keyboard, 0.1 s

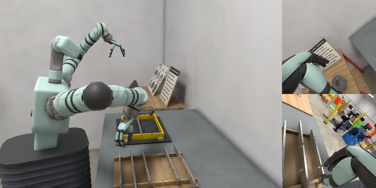R -70 437 802, 2 100 -6, -67 -3 -74, 18, tips 13 24 104, 17 55 105, 3 55 105. L -168 137 1492, 0 100 0, -93 0 -37, 81, tips 13 10 103, 18 -89 104, 3 -90 105. Base. Camera 529, 0 27 96, 100 2 0

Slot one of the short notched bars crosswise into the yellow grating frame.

R> a3 f2 s17 i1 e8
